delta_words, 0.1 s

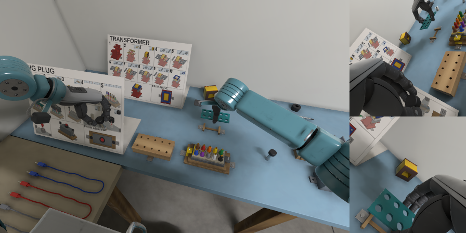R 164 472 435, 0 100 1, 26 -1 96, 44, tips 15 16 125, 21 74 126, 4 75 125. L -236 379 330, 0 100 0, -70 0 -71, 18, tips 15 -29 124, 24 -62 125, 6 -61 125. Base. Head 15 48. Camera 577, 0 74 67, 100 0 0

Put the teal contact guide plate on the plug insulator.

R left 9 up 27 near 34 tipaway 0 close 15t501512499i500493499m500496499 L right 0 close 15t501489497i499506498m500505498 B500500500
